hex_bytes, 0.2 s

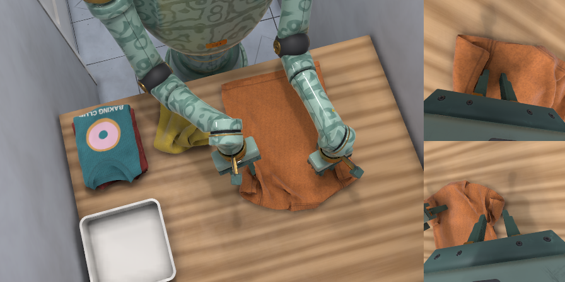R 71 1190 219, 25 93 -28, -92 13 -36, 36. L 311 1286 249, 9 98 -18, -88 -1 -48, 24. Base. Camera 1302, -1 97 25, 100 1 0

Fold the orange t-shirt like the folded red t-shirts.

800800800800800800AC17FB7B7805800800800A9A800800800
